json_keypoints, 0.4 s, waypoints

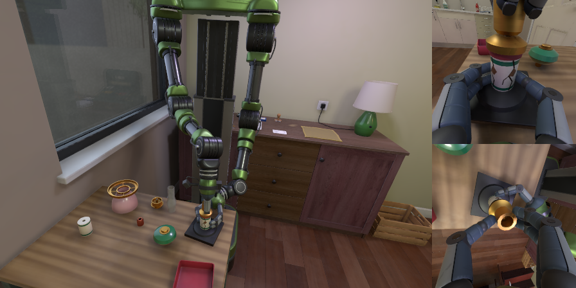R 554 84 889, -27 -5 -96, -94 -19 28, 28, tips 0 -22 144, 12 22 146, -12 23 146. L 547 83 801, 97 -18 -16, -18 -98 -1, 33, tips 0 24 144, 12 -26 146, -12 -25 146. Base. Camera 1175 179 1420, -91 -11 -41, -14 99 6
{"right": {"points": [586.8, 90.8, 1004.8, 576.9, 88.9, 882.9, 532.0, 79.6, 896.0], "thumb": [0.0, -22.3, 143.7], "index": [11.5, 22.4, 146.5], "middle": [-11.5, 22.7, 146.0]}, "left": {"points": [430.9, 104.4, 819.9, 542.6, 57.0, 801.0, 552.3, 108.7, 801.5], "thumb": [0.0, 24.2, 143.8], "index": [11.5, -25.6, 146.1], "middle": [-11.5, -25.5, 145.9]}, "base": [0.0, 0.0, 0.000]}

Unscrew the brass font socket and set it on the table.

{"right": {"points": [580.3, 60.9, 1004.9, 577.5, 63.5, 881.0, 531.3, 100.5, 898.2], "thumb": [0.0, -29.7, 144.7], "index": [11.5, 28.8, 146.5], "middle": [-11.5, 28.3, 146.1]}, "left": {"points": [429.2, 105.2, 813.5, 542.0, 65.2, 792.6, 548.9, 102.3, 792.8], "thumb": [0.0, 1.6, 135.2], "index": [11.5, -4.9, 139.9], "middle": [-11.5, -5.0, 139.4]}}
